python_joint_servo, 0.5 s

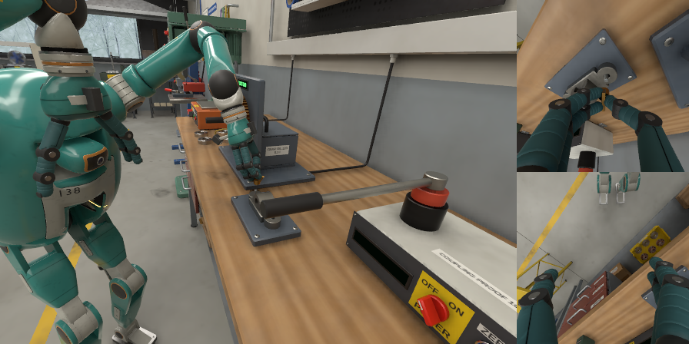R joints 126 65 -74 108 117 -97 -17, 421 -125 199, 0 0 -100, 0 100 0, 126, tips 0 -75 146, 12 74 147, -12 74 147. L joints 145 61 -125 103 -80 51 156, 580 178 103, 40 1 -92, -5 100 -1, 0, tips 0 10 144, 12 -8 147, -12 -7 146. Torso joints 434. Camera 818 -355 375, -36 84 -41, 91 41 5
right.servo_j([2.204, 1.132, -1.298, 1.880, 2.037, -1.698, -0.294])
right.gripper.move(0.126)
right.move_thumb(0.000, -0.075, 0.146)
right.move_index(0.012, 0.074, 0.147)
right.move_middle(-0.012, 0.074, 0.147)
left.servo_j([2.525, 1.063, -2.190, 1.797, -1.390, 0.898, 2.724])
left.gripper.move(0.000)
left.move_thumb(0.000, 0.010, 0.144)
left.move_index(0.012, -0.008, 0.147)
left.move_middle(-0.012, -0.007, 0.146)
torso.move(0.434)

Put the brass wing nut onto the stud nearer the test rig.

left.servo_j([2.500, 1.064, -2.184, 1.807, -1.419, 0.902, 2.759])
left.move_thumb(0.000, -0.012, 0.132)
left.move_index(0.012, 0.013, 0.136)
left.move_middle(-0.012, 0.011, 0.137)
